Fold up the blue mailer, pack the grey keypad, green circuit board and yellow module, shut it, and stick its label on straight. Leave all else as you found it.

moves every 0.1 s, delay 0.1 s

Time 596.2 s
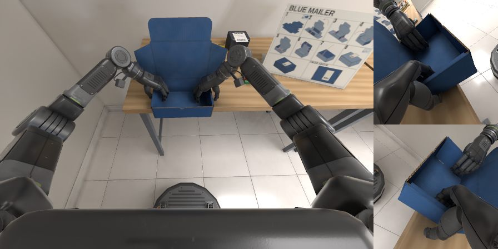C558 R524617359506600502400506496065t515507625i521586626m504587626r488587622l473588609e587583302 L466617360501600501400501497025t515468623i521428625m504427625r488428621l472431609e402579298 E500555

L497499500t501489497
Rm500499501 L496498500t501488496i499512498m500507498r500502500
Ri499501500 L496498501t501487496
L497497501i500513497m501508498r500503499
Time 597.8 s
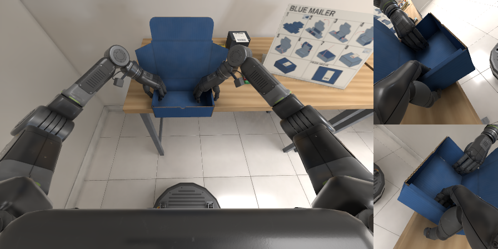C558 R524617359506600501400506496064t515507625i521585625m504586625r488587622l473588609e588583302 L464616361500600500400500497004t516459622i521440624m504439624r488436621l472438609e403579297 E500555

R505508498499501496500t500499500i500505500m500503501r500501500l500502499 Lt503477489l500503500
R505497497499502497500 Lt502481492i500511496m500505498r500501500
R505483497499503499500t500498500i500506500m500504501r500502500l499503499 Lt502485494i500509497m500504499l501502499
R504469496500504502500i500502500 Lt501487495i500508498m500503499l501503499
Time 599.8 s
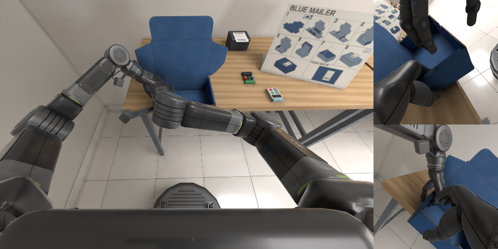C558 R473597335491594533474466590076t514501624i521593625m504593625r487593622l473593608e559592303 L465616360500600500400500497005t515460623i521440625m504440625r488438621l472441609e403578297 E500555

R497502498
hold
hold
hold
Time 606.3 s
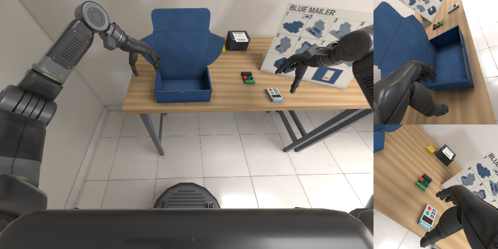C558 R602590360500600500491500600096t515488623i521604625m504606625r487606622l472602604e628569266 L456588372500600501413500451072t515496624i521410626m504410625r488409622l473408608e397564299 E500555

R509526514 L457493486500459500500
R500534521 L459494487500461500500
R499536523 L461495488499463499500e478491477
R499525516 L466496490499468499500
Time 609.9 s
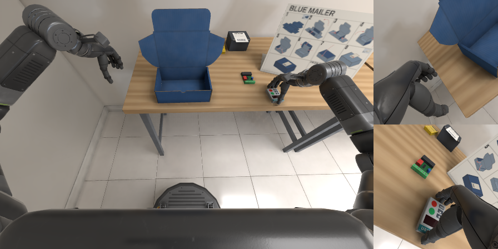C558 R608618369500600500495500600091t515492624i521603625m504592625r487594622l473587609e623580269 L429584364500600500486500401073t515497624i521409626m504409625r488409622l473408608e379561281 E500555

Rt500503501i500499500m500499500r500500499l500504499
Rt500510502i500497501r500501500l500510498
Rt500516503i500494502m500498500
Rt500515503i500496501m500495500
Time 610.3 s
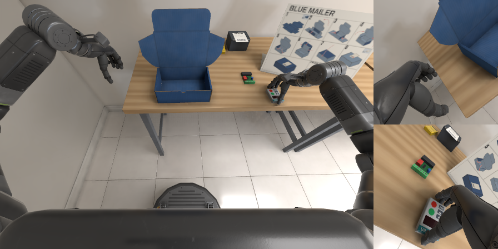C558 R608618369500600500495500600088t515493624i521600626m504591625r487592621l473590609e623580269 L429584364500600500486500401073t515497624i521409626m504409625r488409622l473408608e379561281 E500555

Rt499511502m500493500r500496500
Rm500492499r500496500
Ri500499500
hold
Rt498510501m501492500r501496500
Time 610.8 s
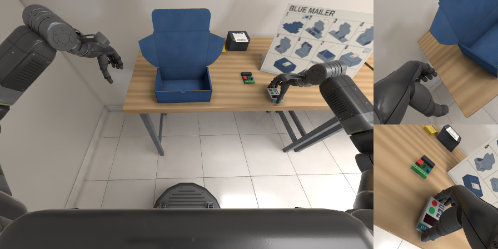C558 R608618370500600500495500600083t516496625i520595627m504592625r487593621l473594607e623580269 L429584364500600500486500401073t515497624i521409626m504409625r488409622l473408608e379561281 E500555

hold
Rl500499500
hold
hold
R500497498t498511501i500499500 L481499490500498500500
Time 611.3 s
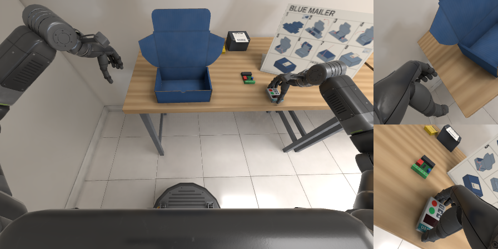C558 R608618369500600500495500600083t515496625i520595627m504592625r488592621l473593607e623580269 L429584364500600500486500401073t515497624i521409626m504409625r488409622l473408608e379561281 E500555

R500492497 L462499480500496500500
R500476496 L445499472500494500500
R499461497t498512501m500491499l499499501 L441499469500494500500
R497459499 L439499469500494500500
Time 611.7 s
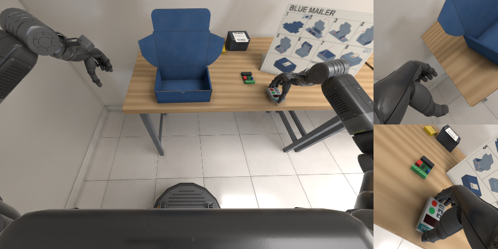C558 R608615369500600500495500600082t515496625i520594627m504592625r488592621l473593607e624578268 L417584358500600500490500400073t515497624i521409626m504409625r488409622l473408608e372559271 E500555

R494468500 L441499470500495500500
R486479501 L448499474500495500500
R476485501e497496509 L457499478500496500500
R463488501 L474499486
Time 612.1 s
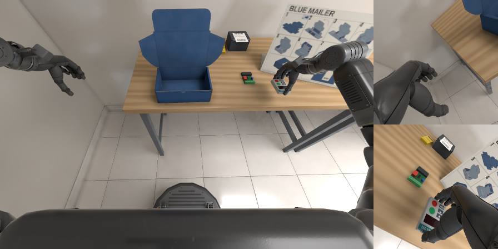C558 R606602369500600501495499600082t515496625i520594627m504592625r488592621l472592608e624575271 L394584347500600500498500400073t515497624i521409626m504409625r488409622l473408608e365553252 E500555

R453488501
R444490502
R437491502
R429492502 L500499500
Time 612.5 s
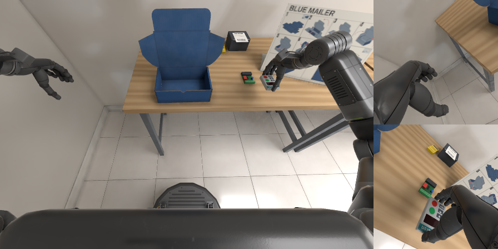C558 R589597370500600501495499600082t515496625i520594627m504592625r488592621l472592608e620575278 L388584343500600501500501400073t515497624i521409626m504409625r488409622l473408608e363551246 E500555

R424492502
R420492502
R417492502
R415493503
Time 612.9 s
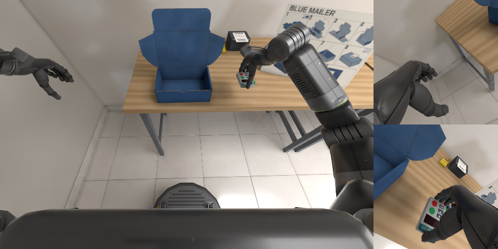C558 R559595371500600500495500600082t515496625i520594627m504592625r488592621l472592608e607579291 L387584343500600500500500400073t515497624i521409626m504409625r488409622l473408608e363551246 E500555

R415494503e443496536
R415495502e439493532
R419495502e438491527
R422495501e437490521
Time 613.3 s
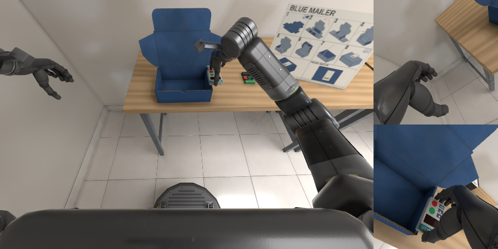C558 R526593372500600500495500600082t515496625i520594627m504592625r488592621l472592608e585578305 L388584343500600500500500400073t515497624i521409626m504409625r488409622l473408608e364551245 E500555

R427495501500501500500e438489516
R432495501e441487511
R438496501e446485507
R447495501e457479505
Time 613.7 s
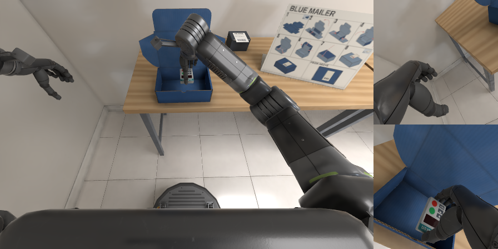C558 R496591373501600500496500600082t515496625i520594627m504592625r488592621l472592608e561573312 L388584343500600500500500400073t515497624i521409626m504409625r488409622l473408608e364551245 E500555

R457495500e467476504 L502498499
R476496500e482482503
R492498499
hold
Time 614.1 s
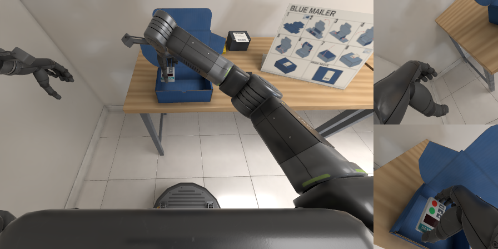C558 R479590373501600500496500600082t515496625i520594627m504592625r488592621l472592608e547565314 L388584343500600500500500400073t515497624i521409626m504409625r488409622l473408608e364551246 E500555

R502499499
hold
R500505504e499497500
R500516513e499493501
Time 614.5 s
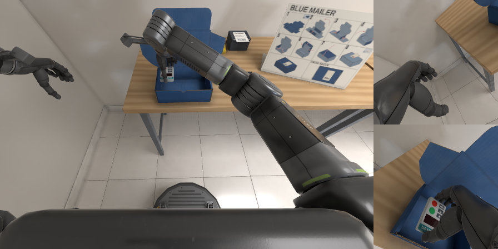C558 R478590373500600500496500600082t515496625i520594627m504592625r488592621l472592608e547565314 L388584343500600500500500400073t515497624i521409626m504409625r488409622l473408608e364551246 E500555

R501527516e500493501
R502533512e502496501
R501536505e503498500
R501535501e503499500
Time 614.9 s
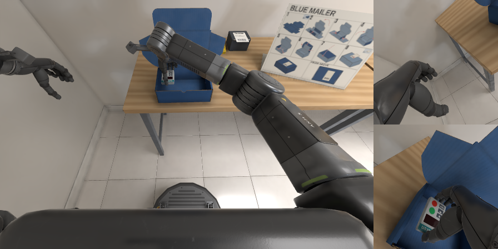C558 R478600379501600500496500600082t515496625i520594627m504592625r488592621l472592608e547563314 L388584343500600500500500400073t515497624i521409626m504409625r488409622l473408608e364551245 E500555

R501531499e501498500
R502524499
R502517499e499503499
R501514499e498504499
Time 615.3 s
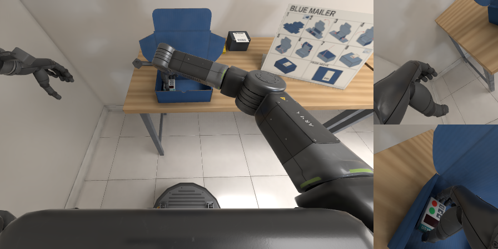C558 R478613379500600500496500600082t515496625i520594627m504592625r488592621l472592608e548563314 L388584343500600500500500400073t515497624i521409626m504409625r488409622l473408608e364551245 E500555

R501509499t499506501m501496500r500498500
Rt501500500m500499500r500500501
Rt500499500i500501500m500501500r500501500l500501500
Rt500499500i500502500m500502500r500502500l500502499
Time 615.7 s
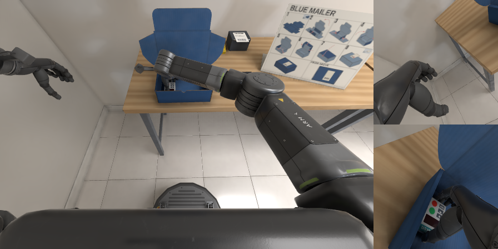C558 R478617379500600500496500600083t515495624i520594627m504592625r488593621l472592608e548564314 L388584343500600500500500400073t515497624i521409626m504409625r488409622l473408608e364551245 E500555

Rt499498500i500503500m500502500r500503500l500503499
Rt500498500i500503500m500503500r500503500l500504498
Rt500497499i500503499m500505500r500504500l499506498
Rt500499500i500503499m500508500r500508500l500507497
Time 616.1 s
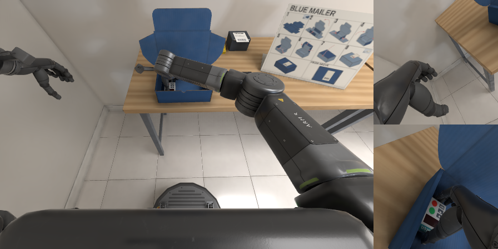C558 R478617379500600500496500600089t515492624i521597627m504595625r488596622l472594608e548564314 L388584343500600500500500400073t515497624i521409626m504409625r488409622l473408608e364551246 E500555

Rt500499500i500503499
Ri500503499m500504500l500506497
hold
hold
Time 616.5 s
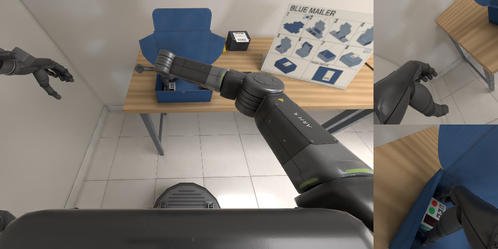C558 R478617379500600500496500600096t515491624i521601626m504603625r487603622l472601604e548564314 L388584343500600500500500400073t515497624i521409626m504409625r488409622l473408608e364551246 E500555

Ri500501500
hold
hold
hold
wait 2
